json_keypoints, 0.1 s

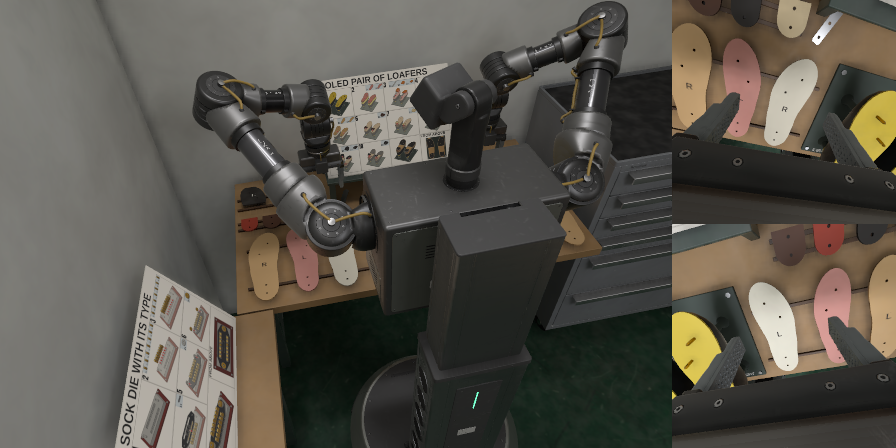R 432 -238 200, 0 0 -100, -1 -100 0, 97. L 436 233 201, 0 0 -100, 2 -100 0, 97. Base. Camera -607 327 1057, 71 -8 -70, -18 -98 -7
{"right": {"points": [432.5, -238.1, 319.6, 432.8, -179.4, 199.6, 432.1, -296.4, 199.5]}, "left": {"points": [436.5, 232.8, 320.9, 437.1, 174.5, 200.9, 434.6, 291.4, 201.0]}, "base": [0.0, 0.0, 0.000]}

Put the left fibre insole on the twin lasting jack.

{"right": {"points": [417.1, -270.5, 274.4, 417.8, -212.0, 154.4, 416.4, -329.0, 154.4]}, "left": {"points": [424.6, 261.5, 274.8, 426.8, 203.2, 154.7, 421.2, 320.1, 154.9]}, "base": [0.0, 0.0, -0.001]}
